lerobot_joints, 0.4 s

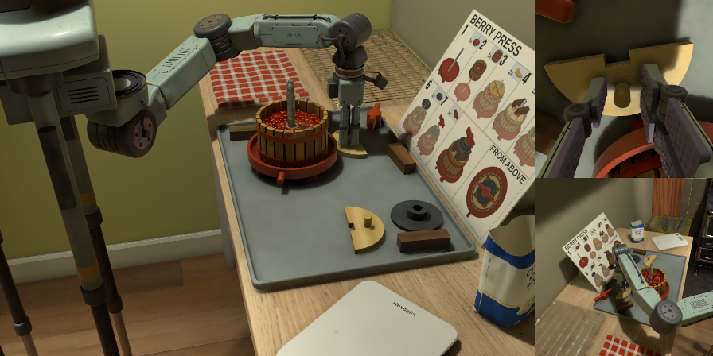R joints -48 101 78 98 -103 -100 141, 730 -18 44, 0 0 -100, -22 -98 0, 30. Torso joints 602. Base. Camera 246 -1202 772, 20 81 -56, 96 -26 -4
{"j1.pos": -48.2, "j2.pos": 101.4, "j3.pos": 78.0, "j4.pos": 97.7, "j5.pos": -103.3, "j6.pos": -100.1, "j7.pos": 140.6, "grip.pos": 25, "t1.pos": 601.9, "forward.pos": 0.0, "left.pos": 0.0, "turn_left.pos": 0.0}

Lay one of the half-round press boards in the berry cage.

{"j1.pos": -48.3, "j2.pos": 101.2, "j3.pos": 78.2, "j4.pos": 97.9, "j5.pos": -103.2, "j6.pos": -99.8, "j7.pos": 140.6, "grip.pos": 5, "t1.pos": 602.2, "forward.pos": -0.2, "left.pos": 0.0, "turn_left.pos": 0.0}
